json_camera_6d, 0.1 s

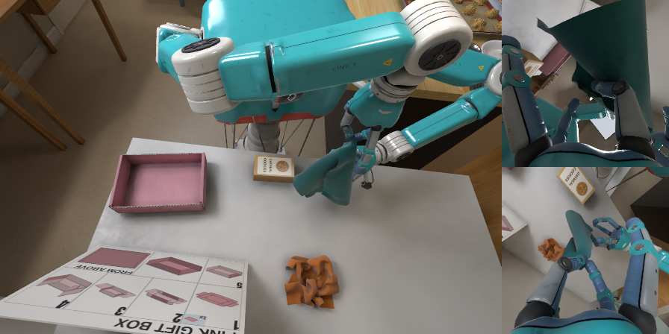R 208 -63 487, -5 46 89, 100 6 2, 0, tips 0 -5 124, 76 0 121, 0 7 124, -75 0 122. L 218 8 662, -94 31 -16, 35 83 -43, 28, tips 0 21 123, 96 0 108, 0 -21 123, -96 0 108. Base. Camera 1488, 5 -46 -88
{"right": {"position": [0.208, -0.063, 0.487], "rotation": [0.043, -0.884, 0.465, 0.998, 0.060, 0.023], "gripper": 0.000, "thumb": [0.000, -0.005, 0.124], "index": [0.076, 0.000, 0.121], "middle": [0.000, 0.007, 0.124], "ring": [-0.075, 0.000, 0.122]}, "left": {"position": [0.218, 0.008, 0.662], "rotation": [0.000, 0.454, 0.891, 0.350, 0.835, -0.425], "gripper": 0.028, "thumb": [0.000, 0.021, 0.123], "index": [0.096, 0.000, 0.108], "middle": [0.000, -0.021, 0.123], "ring": [-0.096, 0.000, 0.108]}, "base": [0.000, 0.000, 0.000]}

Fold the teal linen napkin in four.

{"right": {"position": [0.208, -0.063, 0.487], "rotation": [0.042, -0.884, 0.465, 0.998, 0.060, 0.023], "gripper": 0.000, "thumb": [0.000, 0.012, 0.113], "index": [0.075, 0.000, 0.122], "middle": [0.000, -0.014, 0.109], "ring": [-0.075, 0.000, 0.122]}, "left": {"position": [0.218, 0.008, 0.661], "rotation": [0.000, 0.454, 0.891, 0.350, 0.834, -0.426], "gripper": 0.028, "thumb": [0.000, 0.021, 0.123], "index": [0.096, 0.000, 0.108], "middle": [0.000, -0.021, 0.123], "ring": [-0.096, 0.000, 0.108]}, "base": [0.000, 0.000, 0.000]}
